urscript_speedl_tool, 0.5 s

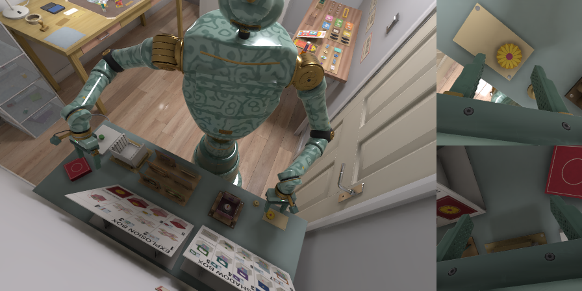R -449 821 384, -4 91 -41, -84 19 51, 100. L 342 902 224, -1 95 -32, -100 0 2, 60. Base. Camera 963, 9 86 51, 99 -10 0

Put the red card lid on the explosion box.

speedl(in_tool([0.002, 0.172, 0.073, -0.47, -0.01, 0.41]), a=5) # right
rq_move(23) # right
speedl(in_tool([0.000, 0.000, 0.000, 0.00, 0.00, 0.00]), a=5) # left
rq_move(116) # left
set_base([0.000, 0.000, 0.000])
